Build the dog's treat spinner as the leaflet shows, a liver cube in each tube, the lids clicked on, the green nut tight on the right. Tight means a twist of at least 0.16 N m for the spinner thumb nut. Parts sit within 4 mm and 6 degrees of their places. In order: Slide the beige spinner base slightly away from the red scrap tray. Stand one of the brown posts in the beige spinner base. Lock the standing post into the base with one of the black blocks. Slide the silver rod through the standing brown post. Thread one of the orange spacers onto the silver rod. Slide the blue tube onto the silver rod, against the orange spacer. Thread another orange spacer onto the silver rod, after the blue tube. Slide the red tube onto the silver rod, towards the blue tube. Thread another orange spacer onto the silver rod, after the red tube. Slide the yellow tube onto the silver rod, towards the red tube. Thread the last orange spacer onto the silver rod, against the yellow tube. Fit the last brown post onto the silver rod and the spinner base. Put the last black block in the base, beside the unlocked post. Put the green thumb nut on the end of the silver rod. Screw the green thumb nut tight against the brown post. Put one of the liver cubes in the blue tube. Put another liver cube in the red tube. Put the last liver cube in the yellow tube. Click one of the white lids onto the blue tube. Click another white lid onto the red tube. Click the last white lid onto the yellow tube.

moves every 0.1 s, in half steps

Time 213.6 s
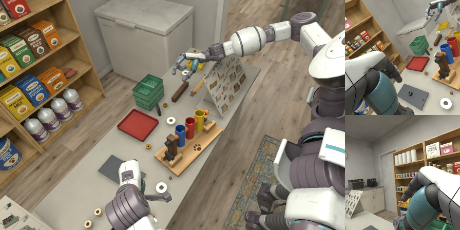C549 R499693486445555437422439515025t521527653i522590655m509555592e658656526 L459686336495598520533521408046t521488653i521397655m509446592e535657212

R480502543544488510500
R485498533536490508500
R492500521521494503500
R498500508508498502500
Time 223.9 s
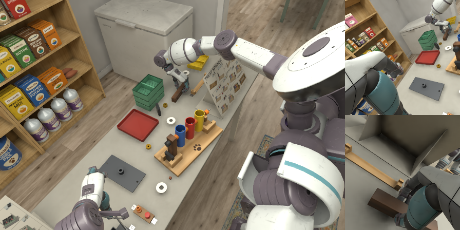C549 R500765537500600500586500449024t521534653i533578655m509578654e561662500 L432686326495598520533521408119t521513652i533375655m509372655e508657202

Lm500499500
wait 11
R500470500 L516504521493516504500t500494501i501498499m500502500
R501436497499502503500 L533508541487532506500t500491501i501501499m500505500
R498406489499504513500 L547510560482544509500t500488501i501504499m500508500
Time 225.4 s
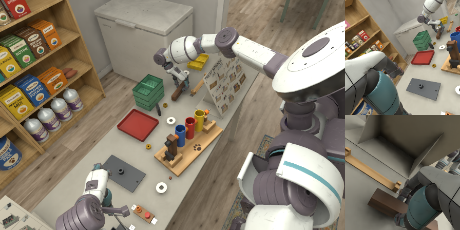C549 R500759536499600501586501449024t521534653i533578655m509578654e564657502 L435687330495598517522517404113t521508653i533378656m509372655e504654204

R498404475498508523500e580416544 L553514566479550511500t500493501i500505499m500510500
R496406460498512537500t504526492i498486496 L557514568480556513500t500494500m500511500
R495414447497518547500 L557512568480556510500t500496500i500500499m500505500
R496428438496522553500 L555514567484556508500i500502499m500505500
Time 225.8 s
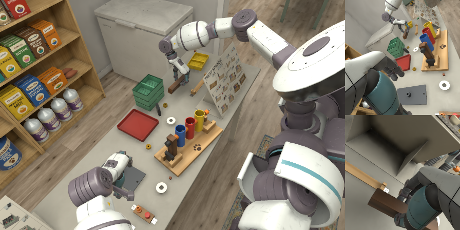C549 R498740529477597502579520442024t522534653i533578655m509578654e585641512 L446690343490599505484503401096t521499653i534383655m509383654e490642214

R496434438497524554500 L553510568486558509500t500498500i500500499m500501500e422436571
R497438440496524553500 L553512568488558508500t500493501i500503500m500504500e424438579
R499438439494526554500 L553510568488558508500t500500501m500501500e429440586
R505444437492526555500 L553512568490558506500t500501500e430446594
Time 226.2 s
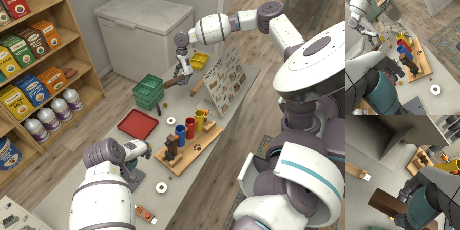C549 R496727516444583508556544430024t522534653i533578655m509578654e614638517 L457693357485599501446492416089t521495654i534385655m509386654e475630229

R510442437492526555500 L551508569492558505500e431450601
R517444437491526553500 L552508571492560503500e434454606
R524448437491526553500 L553512573496560500500e439460610
R533452436492524555500 L553510576498560501500
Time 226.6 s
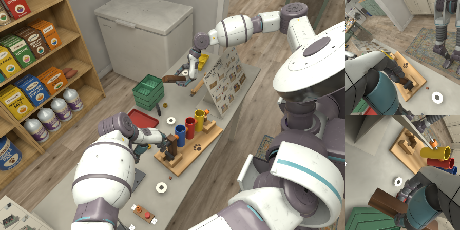C549 R498715504421558518523555420024t522534653i533578655m509578654e641641515 L467695372482598503416486447092t521498653i534386655m509386654e462620251

R541458434492522558500 L553510576499558498500
R554466432492520558500 L554510577501558497500
R566476432490520556500 L555512579502560496500
R576490433488520555500 L557512582506560494500e466500629
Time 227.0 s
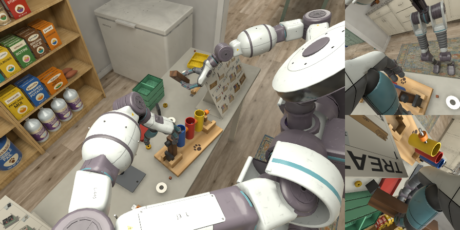C549 R506707493409531528492554416024t522534653i533578655m509578654e667647508 L477696386485598509403487481092t521498653i534386655m509386654e452618276

R582502436486520552500 L556514585506558491500e471506630
R586516445482520547500 L554514582506554491500
R584528449481518541500 L551516577508550490500
R576534452479514534500 L549516573510546489500
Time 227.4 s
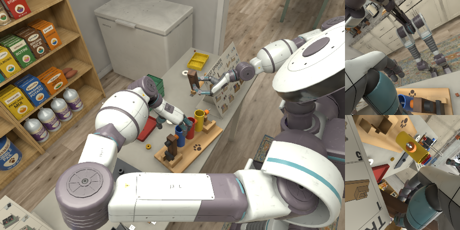C549 R525708481409501542460534415024t522534653i533578655m509578654e687650497 L490699405497598518403493525092t521498653i534386655m509386654e447621301

R570542458478512526500 L547520570510544489500
R567546464478512521500 L547524570510542489500e499530603
R574554467476512518500 L550532575510544486500e504538607
R578566467475512516500 L554542577512544485500e508550609
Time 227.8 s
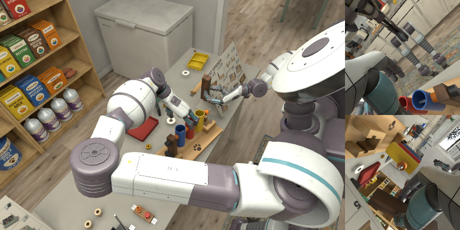C549 R539716474414495551449512415024t522534653i533578655m509578654e691649494 L501704420512596523416498554092t521498653i534386655m509386654e446628322

R570578468478510509500 L546544565509536487500
R556588472483508504500 L533540548506524491500
R537594479490506499500 L516522525505512497500
R521596484497506495500
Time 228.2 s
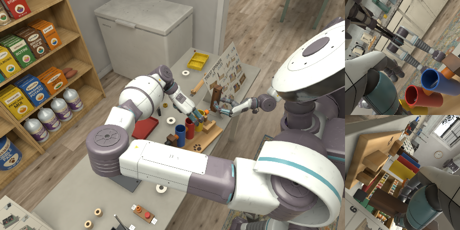C549 R552734469418498557443499418024t522534653i533578655m509578654e684653499 L509712431524594524428501569092t521498653i534386655m509386654e448636338

R502580485
R492558484 L499498498502500499500
R492532488
R497512495
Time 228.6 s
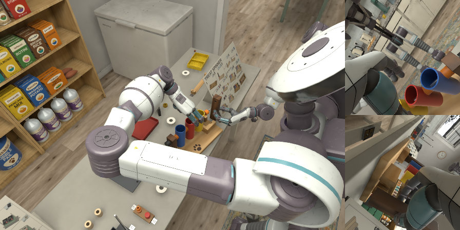C549 R552747466419499558442500419024t523534653i533578655m509578654e671660505 L509712431524594525428500569092t521498653i534386655m509386654e448636337

hold
hold
hold
hold
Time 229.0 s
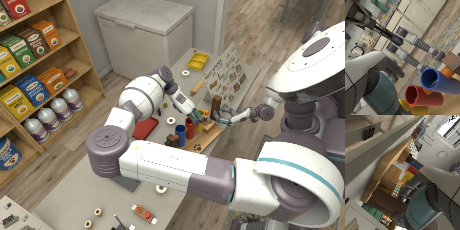C549 R552747466419500559441500419024t523534653i533578655m509578654e671660505 L509712431524594525428500569092t521498653i534386655m509386654e448636337

L497502499
hold
Rt502525493i498485495
hold
hold
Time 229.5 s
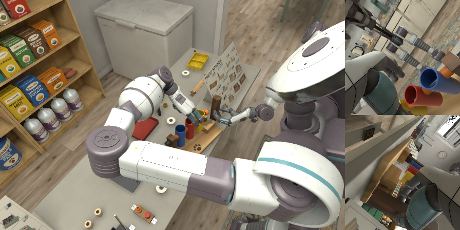C549 R552747466419500559441500419024t522533653i533578655m509578654e671660505 L508712431524594525428500569092t521498653i534386655m509386654e448637337

R490500495499500498500 L500518500t500497500i500503500m500503500
R482502490495498496500 L500534500t500496500i500504500m500505500
R480502487 L500548500t500496500i500504500
R483502487t502524493i498486495m499489496e497510502 L500546500t500496500i500504500m500505500
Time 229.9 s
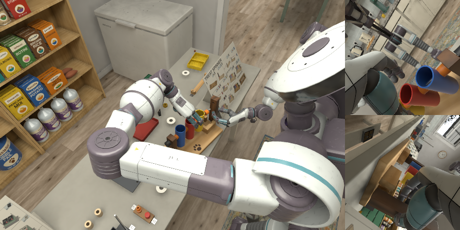C549 R549747464418503558442499418024t522533653i534578655m509578654e669661506 L508718431524594525428500569085t521495653i533389655m509390654e448640338

R487500491 L502544499t500496500i500504500m500505500
R493500497499500498500 L503534501t500496500i500504500m500505500
R494498499500502500500 L503520501t500496500i500504500m500505500
R494500499500506500500e496510500 L500508500t500496500i500504500m500505500
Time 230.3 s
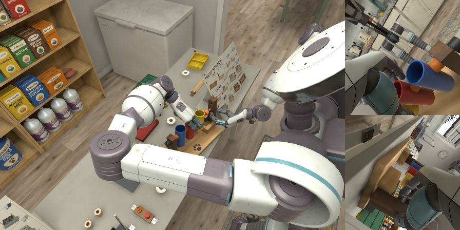C549 R547747463419503558442499419024t522533653i533577655m509578655e668662506 L509725431524594525428500569076t521491653i533394655m509395655e448644339

R495500496500510500500e493516500 Lt500496500i500504500m500505500
R496500493500512500500e489518502 Lt500496500i500505500m500505500
R495500492500514500500e485524502 Lt500496500i500505500m500505500
R493498493500512500500e484524501 Lt500496500i500505500m500505500
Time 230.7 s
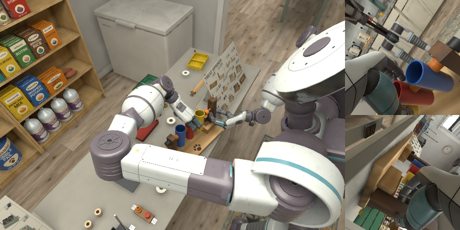C549 R546748462424503565435499424024t522533653i533577654m509578655e666666506 L509725431524594525428500569065t521486653i533400655m509402655e448644338

R494500490500510500500e485520502 Lt500496500i500505500m500505500
R492498488501506502500 Lt500496500i500505500m500505500
Lt500496500i500505500m500505500
R498500497 Lt500496500i500505500m500505500
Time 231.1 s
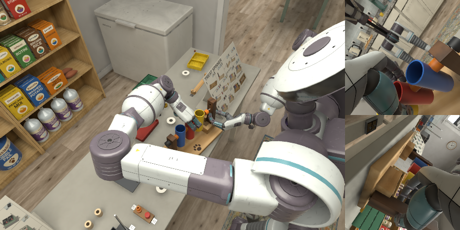C549 R545747461427503568432499427024t522533653i533577654m509578655e664670506 L509725431524594525428500569054t521481653i533406655m509408655e448644338

Lt500496500i500506500m500505500
Lt500496500i500506500m500499500
Lt500495500i500506500
Lt500497499i500502499m500503499
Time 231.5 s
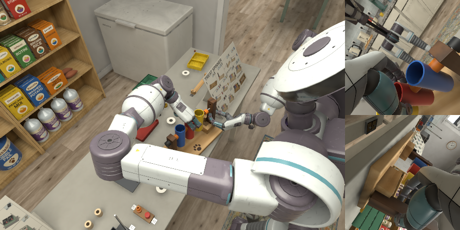C549 R545747461427503568432499427024t522533653i533577654m509578655e664670506 L509725431524594525428500569047t521478654i534411655m509409655e448644338

L498496501502498499500t501488498i499506498m500508498
L498494501503498498500t502480496i499511497m500512497
L497492499502498496500t502477495i499513497m500511497
L497492499502500496500t502476495m500511497
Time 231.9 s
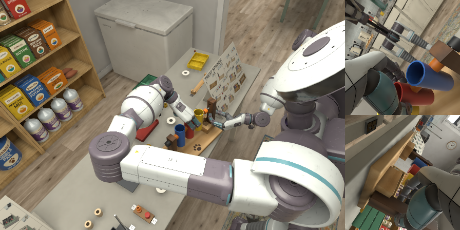C549 R545747461427503568432499427024t522533653i533577654m509578655e664670507 L508724431525593526427500569043t522476653i534412654m509412654e448644337

L497490499505500497500i498513497
L497490499505498497500
L499492498504498495500
L499492498
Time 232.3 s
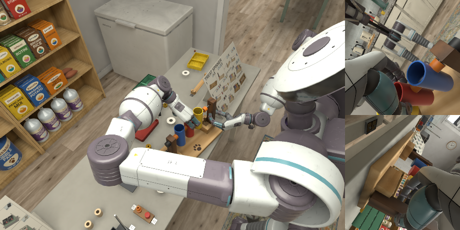C549 R545747461427503568432499427024t522533653i533577654m509578655e664670506 L508723431527592529427500568043t522476653i534412654m509412654e447645334

hold
L500496500502500499500
L500496500
hold
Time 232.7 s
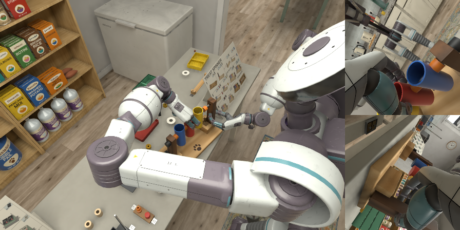C549 R545747461427503568432499427024t522533653i533577654m509578655e664670507 L508722431528591530427500568043t522476653i534412654m509412654e447645334

hold
hold
hold
hold
L502498499
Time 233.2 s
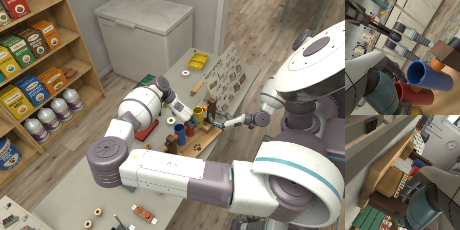C549 R545747461427503568432499427024t522533653i533577654m509578655e664670506 L508722431528591530427500568043t522476653i534412654m509412654e447645334

hold
hold
hold
hold
L503498498498502501500
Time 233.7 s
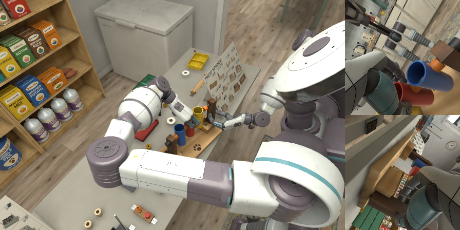C549 R545747461427503568432499427024t522533653i533577654m509578655e664670507 L508722431528591530427500568043t522476653i534412654m509413654e447645334

L505500497
L503500498498502501500
hold
L500498500
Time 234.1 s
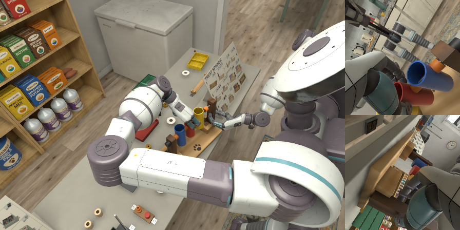C549 R545747461427503568432499427024t522533653i533577654m509578655e664670506 L508722431528592529428500569043t522476653i534412654m509413654e447645335

hold
hold
R497500495
R495498492501502502500
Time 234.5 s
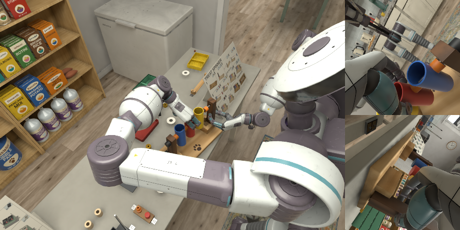C549 R545748460427503568432499427024t522533653i533577654m509578655e663670507 L508722431528592529428500569043t522476653i534412654m509413654e447645335

R491498489503502501500
R491498489
R492500491503500498500
R495500492502500496500
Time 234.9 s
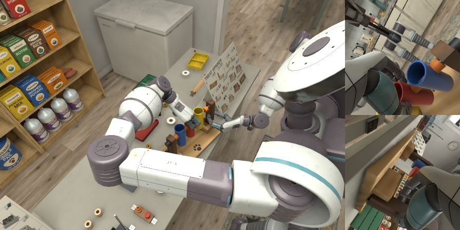C549 R543747458428502569431501428024t522533653i533577654m509578655e661672507 L508722431528592529428500569043t522476653i534412654m509413654e447645335

hold
R498498497
Lt500477495
hold
Le499488503
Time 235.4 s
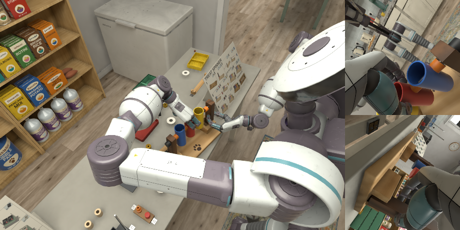C549 R542747458428502569431502427024t522533653i533577654m509578655e660672507 L508722431528592529428500569043t522476653i534412654m509412654e447645335

Le502464511
L502498499e506438517
Le511424521
Le515424524
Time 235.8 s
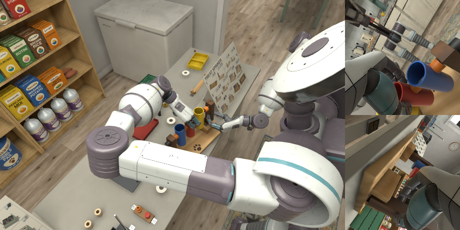C549 R542747458428502569431502427024t522533653i533577654m509578655e660673507 L509722431528592529427500569043t521476653i534412654m509412654e448634337

Le518426524
R500500500 Le521426529
Le523430528
Le527430531
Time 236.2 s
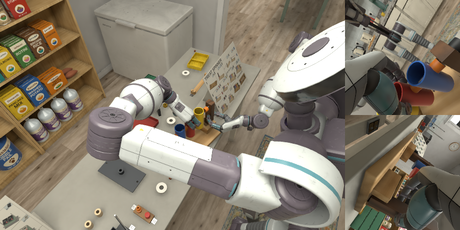C549 R542748458428502569431502427024t522533653i533577654m509578655e660673507 L509723431528591529427501569043t521476653i534412654m509412654e452620343

Le530430533
Le529440531
hold
hold
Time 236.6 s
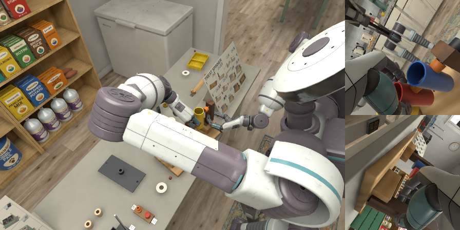C549 R543747458428502569431502428024t522533653i533577654m509578655e660673507 L508722431528592529427500569043t521476653i534412654m509412654e457609348

Lt502477495m499511496
hold
hold
hold
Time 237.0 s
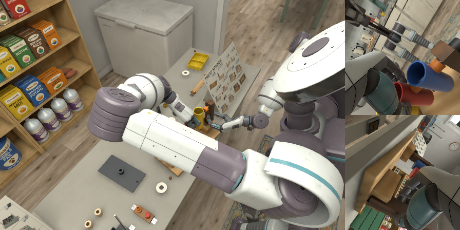C549 R542747458428502569431502427024t522533653i533577654m509578655e660673507 L508722431528592529427500569043t521476653i534412654m508413654e457609348

L502502499t502482497i499509499m500508498
Lt501494499i500503499m500503499
L500502500t500501500i500499500m500499500
L500498500
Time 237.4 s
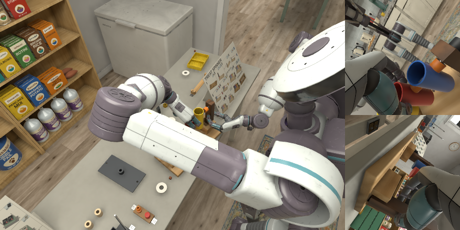C549 R542747458428502569431502427024t522533653i533577654m509578655e660673507 L509723431528592529428500569044t522476653i534411654m508412654e457609348

L500486500i500499500m500499500
L500468500t499500500i500499500m500499500
L499446498t500502500i500497500m500497500
L495434492503502498500t500506500i500492500m500491500e504464473
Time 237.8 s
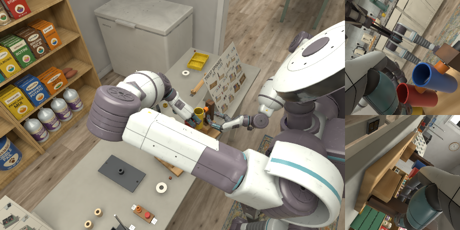C549 R542747458428502569431502427024t522533653i533577654m509578655e660673507 L508717431528592529428500569048t521478653i534409654m508410654e458606346

L477436472512510485500t500509500i500490500m500489500e484490437
L458452449523518473500t500509500i500490500m501489500e460530395
L443482429532520465500t500505500e447568372
L437508424539520464500e451590370
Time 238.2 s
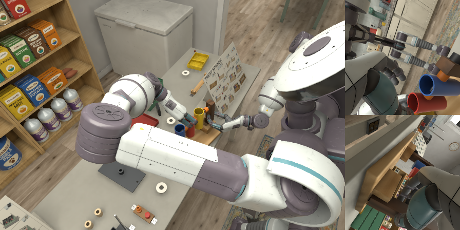C549 R543748458427502569431502427024t522533653i533577654m509578655e660673507 L502706422544581538435500576069t521487653i534398654m509397654e452609328

L438524425543520463500e460598374
L442530430547518466500e472598378
L444534431549512469500e484596385
L444538434549508473500
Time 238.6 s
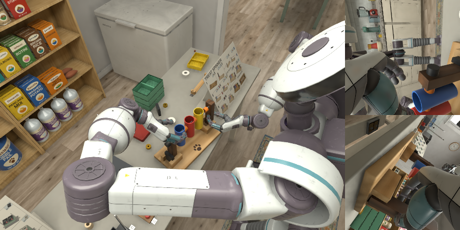C549 R542747458427502569431502427024t522533653i533577654m509578655e660672507 L491710408566553554443488582071t521488653i534397654m509397654e445629303

L441548438552504477500
L440554443555500482500
L444564453557496485500e512584419
L450568463555494489500
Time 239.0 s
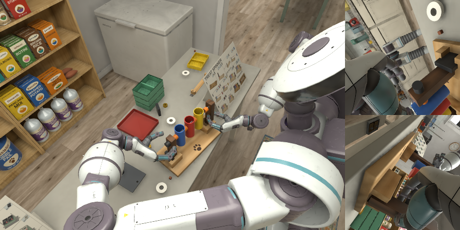C549 R542747458427502569431502427024t522533653i533577654m509578655e660673507 L479720397572520567442466573071t521488653i534397654m509397654e447647283

L464562478546492494500
L479548490534492497500
L491526496519494500500
L497510499
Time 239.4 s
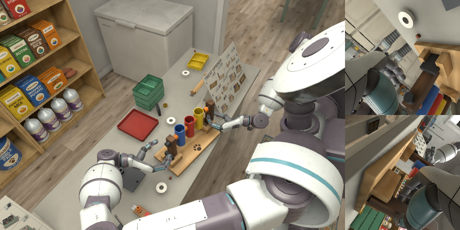C549 R542747458428502569431502427024t522533653i533577654m509578655e660673507 L474729394569500572437450560071t521488653i534397654m509397654e449659277

hold
hold
hold
L513498513t500496500i500502500m500502500
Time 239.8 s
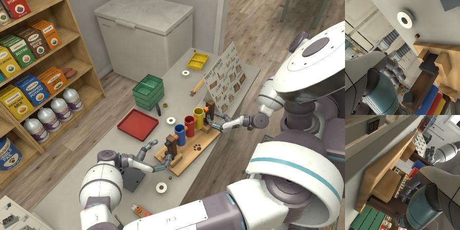C549 R542747458428502569431502427024t522533653i533577654m509578655e660673507 L474729394569500572437450560071t521488653i534397654m509397654e449659277

Rt502523494i498487496m500489495 L526498526t500493500i500505500m500505500
L530498533i500505500e494500525
L524500527t500495500i500505500m500505500e495498522
L514500515t500496500i500505500m500505500
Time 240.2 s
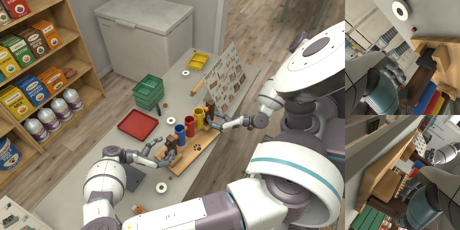C549 R542747458428502569431502428024t522533653i533577654m510578654e660673507 L479729400569500572437450560059t521481653i534402654m509401654e448659280

L507502503i500505500m500505500
Lt500497500i500505500m500505500
Lt500497500i500505500m500505500
Lt500496500i500505500m500505500
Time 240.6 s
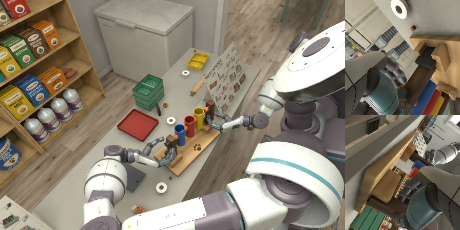C549 R542747458428502569431502427024t522533653i533577654m510578654e660673507 L479729400569500572437450560051t521478653i534407655m509407654e448659281

Lt500496500i500505500m500505500
Lt500496500i500505500m500505500
Lt500496500i500505500m500505500
Lt500496500i500505500m500505500
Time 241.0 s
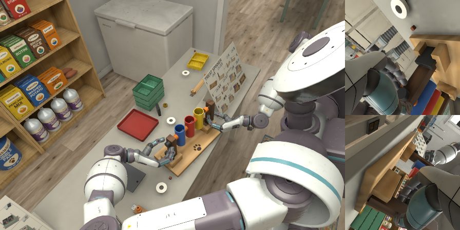C549 R542747458428502569431502427024t522533653i533577654m510578654e660673507 L480729400569500572437450560039t521473653i534414655m509414654e448659281

Lt500496500i500505500m500505500
Lt500496500i500505500m500505500
Lt500495500i500505500m500505500
Lt500495500i500505500m500505500
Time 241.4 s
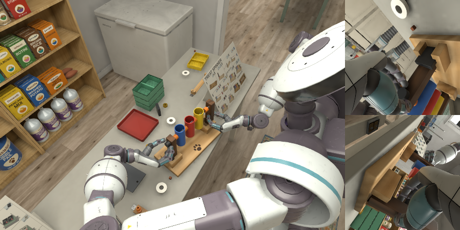C549 R542747458428502569431502427024t522533653i533577654m510578654e660673507 L479729400569500572437450560029t521469653i534420655m509419654e448659281

Lt500495500i500505500m500505500
Lt500495500i500505500m500505500
Lt499500500i500505500m500499500
L501500502t500494499i499502499m500503499
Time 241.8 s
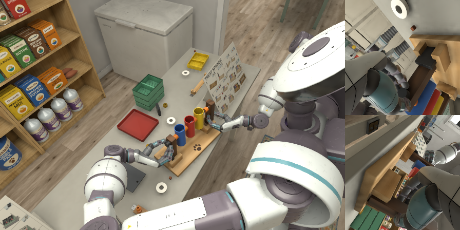C549 R542747458428502569431502427024t522533653i533577654m510577654e660673507 L479729400569500572437450560021t522466654i534425655m509423655e448659281

L502498503t501483495i498507497m499508496
Lt502477493i498509496m499511495
Lt502479494m499510496
Rt501524493 Li499510497m500511496
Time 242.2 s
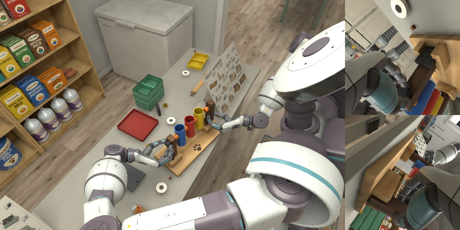C549 R542747458428502569431502428024t523533653i533577654m510577654e660673507 L480729400569500572437450560018t522463653i534425654m509424654e448659281

hold
hold
hold
hold
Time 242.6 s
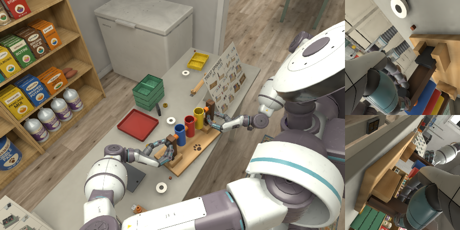C549 R542747458428502569431502428024t523533653i533577654m510577654e660673507 L480729400569500572437450560018t522464653i534426654m509424654e448659281

R501500502503500498500
R503500501505500497500
R500500500505500497500
R498500497503500498500
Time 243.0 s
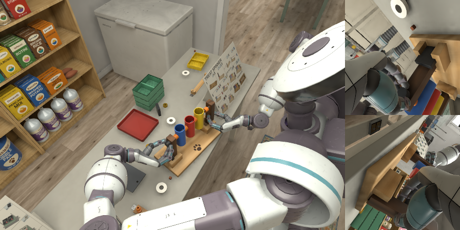C549 R543748458428502569431505428024t523533653i533577654m510577654e661672507 L480729400569500572437450560018t522464653i534426654m509424654e448659281

R494500494
R492498491500500500500
R492498491498500501500
R493498493495500503500
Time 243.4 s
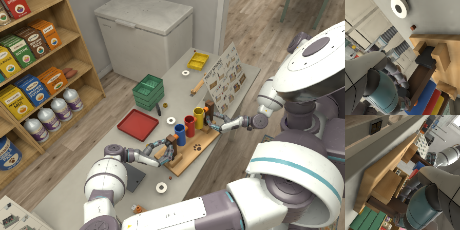C549 R541748457428502569431505428024t523532653i533577655m510577654e659674507 L480729400569500572437450560018t522464653i534426654m509424654e448659281

R495500492496500505500 Lt502477493i498511496m499512495
R495500492496500505500
R493500493498500504500 Lt502478494i498510497m499511496
R492498491498500504500t498524493i499487496m499491496 Lt502475492i497511496m499512495
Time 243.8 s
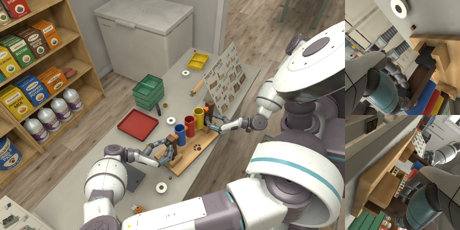C549 R540748455428502569431500428024t523532653i533577655m510577654e657676507 L480729400569500572437450560018t522463653i534426654m509424654e448659281

R492498491 Lt503473491i497513496m499514494
R492498491 Lt502480494i498510497m499511496
R492498491
R492500491498498501500
